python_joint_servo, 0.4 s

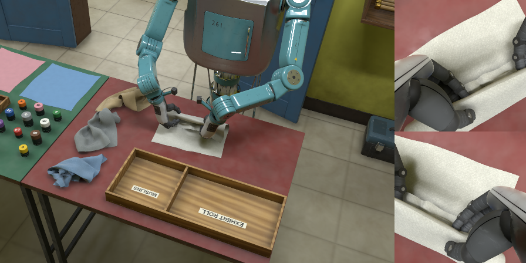R joints 33 14 -25 84 46 -105 48, 402 -110 811, -71 42 -56, 60 -4 -80, 22, tips 15 32 123, 21 66 124, 4 72 124. L joints 54 11 -61 68 69 -88 58, 411 8 813, -78 -33 -53, -57 3 82, 15, tips 16 -33 123, 21 -62 125, 5 -63 124. Torso joints 322. Base. Camera 1647 282 2025, -69 -17 -70, -29 95 6
right.servo_j([0.568, 0.243, -0.440, 1.471, 0.796, -1.841, 0.846])
right.gripper.move(0.022)
right.move_thumb(0.015, 0.032, 0.123)
right.move_index(0.021, 0.066, 0.124)
right.move_middle(0.004, 0.072, 0.124)
left.servo_j([0.941, 0.199, -1.062, 1.186, 1.196, -1.535, 1.014])
left.gripper.move(0.015)
left.move_thumb(0.016, -0.033, 0.123)
left.move_index(0.021, -0.062, 0.125)
left.move_middle(0.005, -0.063, 0.124)
torso.move(0.322)
base.move(0.000, 0.000, 0.000)

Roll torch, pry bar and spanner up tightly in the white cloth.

right.servo_j([0.723, 0.257, -0.559, 1.219, 0.989, -1.859, 0.864])
right.gripper.move(0.023)
right.move_thumb(0.015, 0.030, 0.124)
right.move_middle(0.004, 0.070, 0.124)
left.servo_j([1.018, 0.070, -1.045, 0.847, 1.297, -1.635, 0.886])
left.move_thumb(0.015, -0.031, 0.123)
left.move_index(0.021, -0.061, 0.124)
left.move_middle(0.005, -0.061, 0.125)
